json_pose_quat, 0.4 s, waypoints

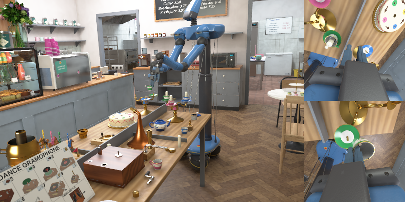R 604 64 267, 10 -8 -99, 73 -68 13, 7. L 689 347 366, 20 4 -98, 80 -58 14, 18. Base. Camera 1699 2382 709, -41 -88 -23, -90 43 -5
{"right": {"position": [0.604, 0.064, 0.267], "rotation": [0.056, 0.915, 0.399, 0.031], "gripper": 0.007}, "left": {"position": [0.689, 0.347, 0.366], "rotation": [0.028, 0.882, 0.459, 0.101], "gripper": 0.018}, "base": [0.000, 0.000, 0.000]}

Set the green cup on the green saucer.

{"right": {"position": [0.587, 0.094, 0.260], "rotation": [0.057, 0.919, 0.387, 0.039]}, "left": {"position": [0.689, 0.346, 0.366]}}
